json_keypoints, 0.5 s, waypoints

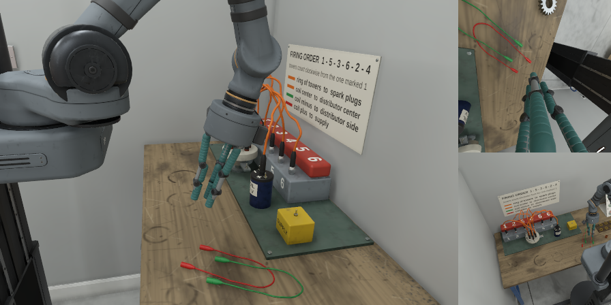R 343 -37 183, -31 3 -95, -55 -82 15, 24. Base. Camera 237 -613 515, 24 90 -37, 97 -25 3
{"arm": {"points": [381.0, -40.9, 296.9, 355.6, -18.9, 179.6, 331.2, -55.0, 186.4]}, "base": [0.0, 0.0, 0.000]}

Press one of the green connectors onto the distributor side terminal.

{"arm": {"points": [484.9, -86.7, 260.9, 432.1, -51.1, 156.8, 404.5, -82.4, 169.2]}, "base": [-0.1, 0.6, 0.000]}
